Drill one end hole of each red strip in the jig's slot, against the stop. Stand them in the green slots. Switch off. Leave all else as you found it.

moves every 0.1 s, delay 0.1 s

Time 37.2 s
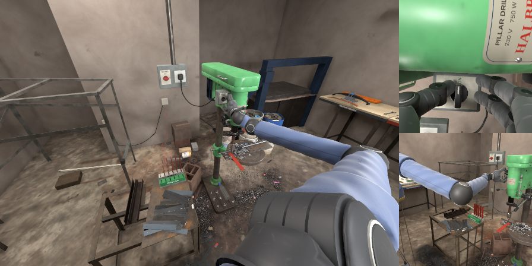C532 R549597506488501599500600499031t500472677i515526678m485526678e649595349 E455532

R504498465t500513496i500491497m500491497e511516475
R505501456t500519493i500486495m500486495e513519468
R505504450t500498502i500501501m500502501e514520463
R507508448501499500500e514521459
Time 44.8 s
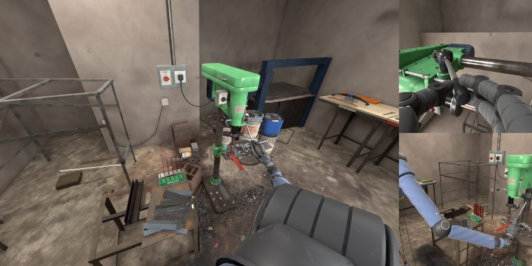C532 R610684500455461580481592534010t500470677i515499673m485506678e618656332 E455532

R497507508
R497507509498500499500
R496508509
R496509510498500500500
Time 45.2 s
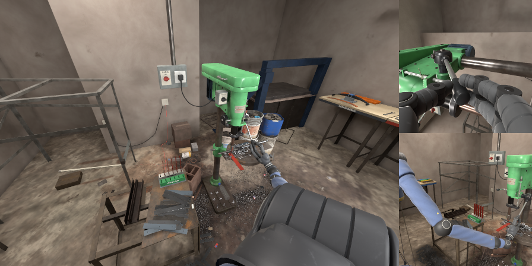C532 R610686502455460580481591535011t500468677i515498673m485505678e615657335 E455532

R496509511
R496508511
R496507510
R497506509497500500500
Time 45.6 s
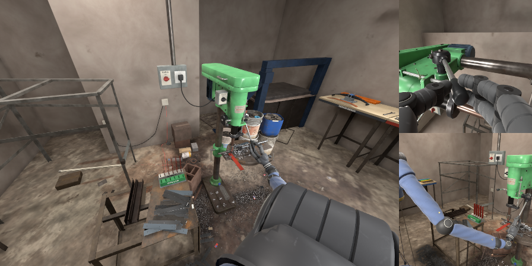C532 R609687503456458579480591536011t500467677i515497673m485504677e612657339 E455532

hold
Rt500521493i500496498m500481491
R499496497i500495497m500480489
R499496497499500499500
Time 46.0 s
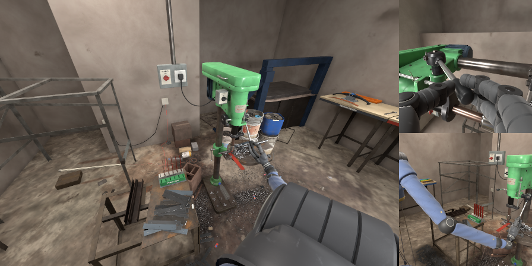C532 R608689504456460580480591535010t500472676i515500674m485510679e611657337 E455532

Rt500521493i500493497m500478489
R500496497t500529488i500488493m500472485
R502493493498500499500t500530488i500487493
R504487488496500498500m500471484
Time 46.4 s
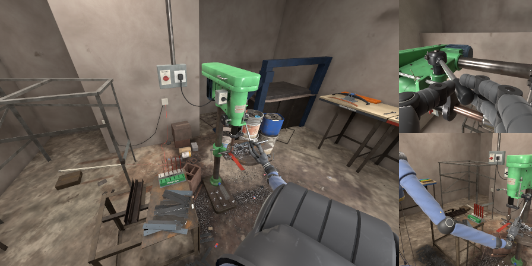C532 R608688503456460580480592535008t500473676i515497672m485510679e614657335 E455532

R505483484496500498500t500525490i500494497m500474487
R506478481496500498500t500511496i500499499m500489495
R506475480495500498500t500499500i500502501m500501500e532487470
R506470478495500497500t500498500i500504501m500502500e534483469
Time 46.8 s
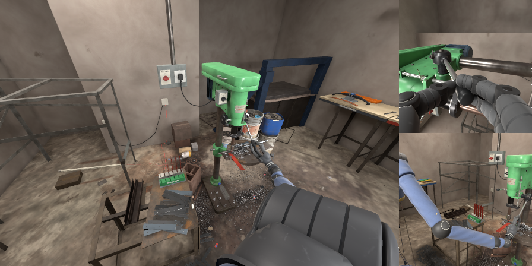C532 R610681497455466582483594530006t500473676i515495671m485510679e628652322 E455532

R506467478495499497500t500497500i500506501m500503500
R505464479495499497500t500496500i500507502m500504500
R504464481495499497500t500495500i500520505m500511500
R503466485496500498500t500496500i500528506m500512499
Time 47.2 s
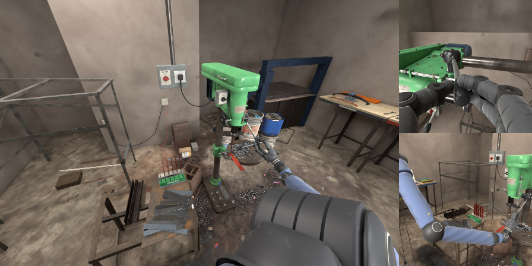C532 R613669489453474585487597522017t500468677i515500672m485514679e644641309 E455532

R503470488497500498500t500498500i500523505m500509499
R504479488i500512503
R505486485499499499500t500499500i500501502m500499500
R506495479t500506499i500496500m500494499
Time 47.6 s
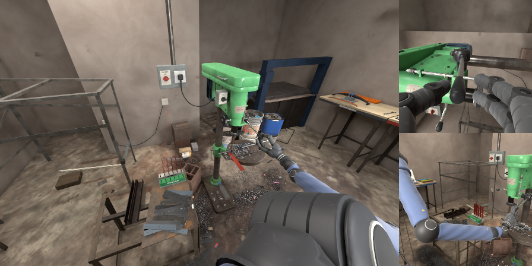C532 R615659484453479586489598518037t500464677i515524678m485524678e652633302 E455532

R508501472t500502500i500499500m500499500
R507509468500500500500t500510500i500499500m500499500
R505516467t500506499i500495499m500496499
R496526473501499500500t500517494i500486495m500487495
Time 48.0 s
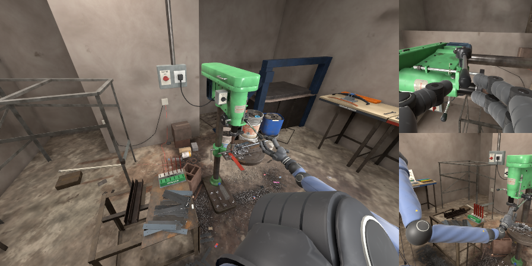C532 R618661472453480586490598517028t500470677i515522678m485521678e655632291 E455532

R488536479500498500500t500504500i500501500m500501500e487521493
R480542485500497499500t500501502e484524499
R477546487t500498502i500504502m500504502e483524503
R475546488500498499500t500500501i500504501m500504501e483522506
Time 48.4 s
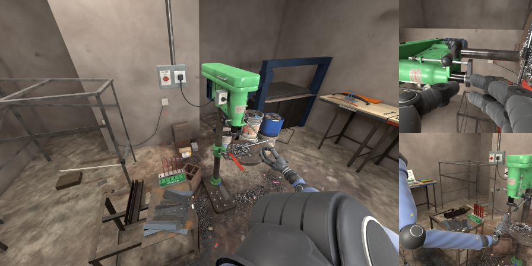C532 R613677464450480585490598517020t500477676i515519677m485519677e649641288 E455532

R476545487499497499500m500502501e482522506
R476546487e480522506
R476546487499498499500e480522507
R475545488499497499500
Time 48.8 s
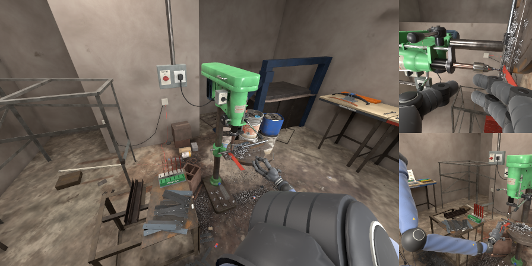C532 R603697458448481583490598516021t500477676i515521678m485521678e642650289 E455532

R476545489
R479540494499498499500
R481535498
R486526501
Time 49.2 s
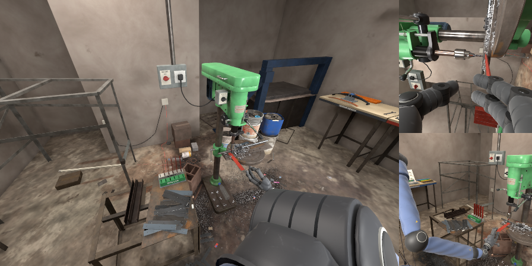C532 R594715455445482582490598515022t500477676i515522678m485521678e634658293 E455532

R490518501
R495508501
R498502500
hold
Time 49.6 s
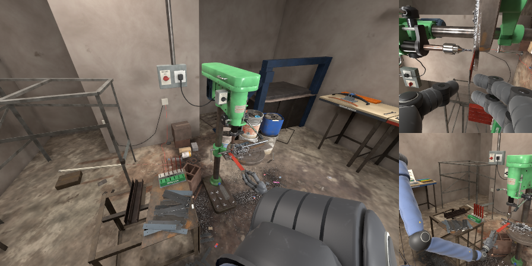C532 R590723455445482582490598515021t500477676i515522678m485521678e630660295 E455532

hold
hold
hold
hold
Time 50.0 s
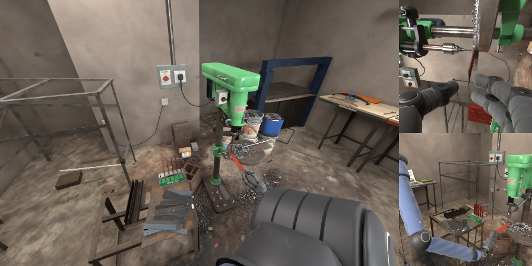C532 R590723455445483582490598514021t500477676i515522678m485521678e630660295 E455532

hold
hold
R498498504
R496498510t500504500i500497500m500496500
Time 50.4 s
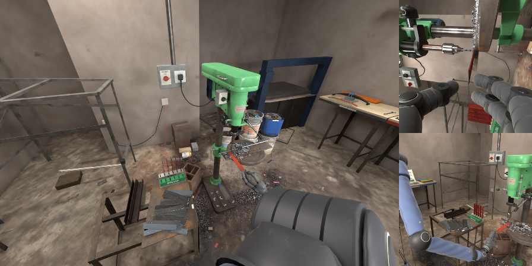C532 R590723455445483582490599514021t500477676i515522678m485521678e630660295 E455532

R493498515t500503499i500498499m500497499
R492498518t500512495i500491497m500490496
R492498519t500502500i500499500m500498500
R493498519499500499500t500509497i500493498m500492498
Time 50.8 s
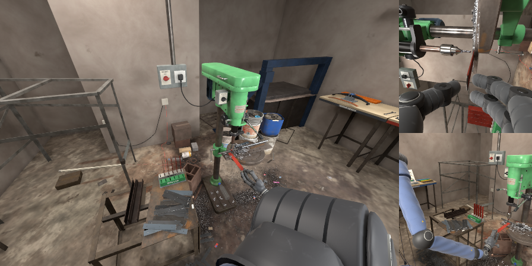C532 R588723462445482582490598515009t500485674i515517676m485515676e627661302 E455532

R494498515t500495503i500501502m500503502
R496497512t500503500i500497500m500498500
R498498506t500494503i500503502m500505502
Rm500503501
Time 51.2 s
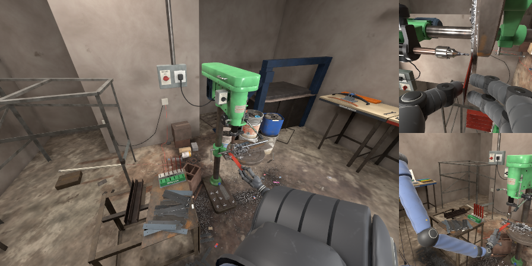C532 R586723469445484582491599514007t500485675i515515677m485514677e625661307 E455532

R499498499
Rt500504500i500497500m500496500
Ri500495500
Rt500506500m500495500
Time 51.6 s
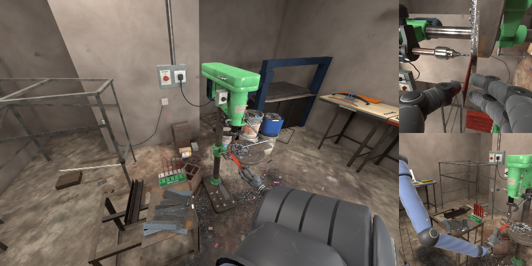C532 R586723469445484582491599514010t500483677i515516678m485515678e625661307 E455532

Rt500505500i500495500m500495500
Rt500505500i500495500m500495500
Rt500501500i500495500m500495500
Rt500505497i500496498m500496498
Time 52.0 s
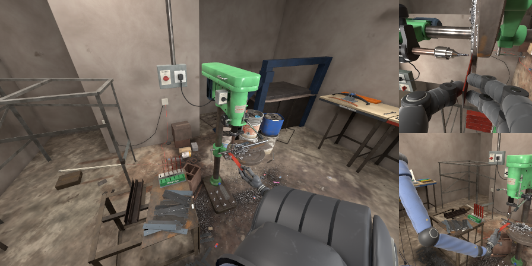C532 R586723469445484582491599514000t500488677i515511678m485511679e626661307 E455532

Rt500517491i500488494m500488494
Rt500527485i500481490m500481490
Rt500529483i500479489m500478489
Rt500528484
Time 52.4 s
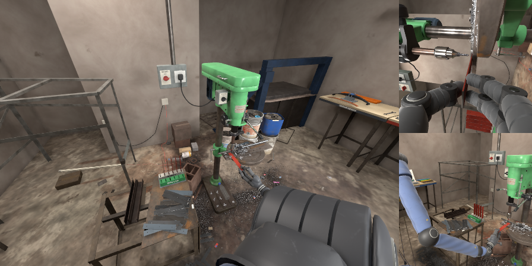C532 R585723469445484582491599514000t500490676i515510677m485510678e626661307 E455532

hold
hold
R501498495
R503497489
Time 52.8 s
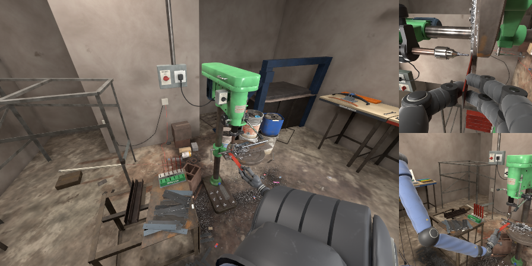C532 R586723469445484582491599513000t500490676i515509677m485510678e626661306 E455532

R506496481500500500500
R509494474e510497478
R510493467500500500500e513496471
R509492462499500500500e514494467
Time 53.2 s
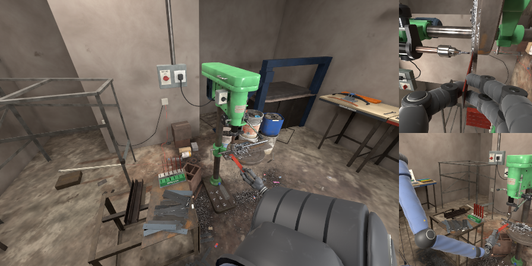C532 R588721460445485582492599512000t500490676i515510677m485509678e632658296 E455532

R502491461498500502500e514493466
R492490465496500503500e512493469
R475490472492500506500
R461487481488501508500
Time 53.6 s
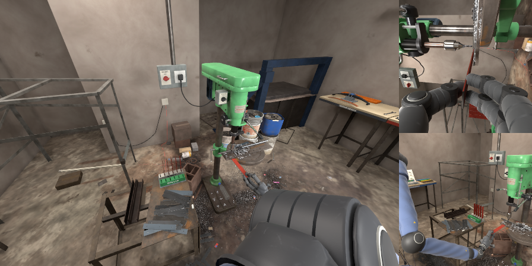C532 R588719445446489583489599506000t500490676i515510677m485509678e639654281 E455532

R451488486486501509500
R446488489485501509500
R445489494485503508500
R444490499485505508500
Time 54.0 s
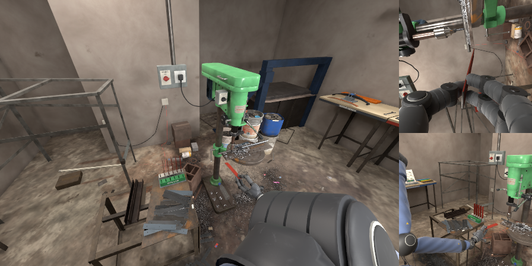C532 R567714440448501586477596485000t500490676i515510677m485509678e640654275 E455532

R442492502484506508500
R441492504484507508500e478521505
R442492506484507507500e474524508
R442492506484507507500
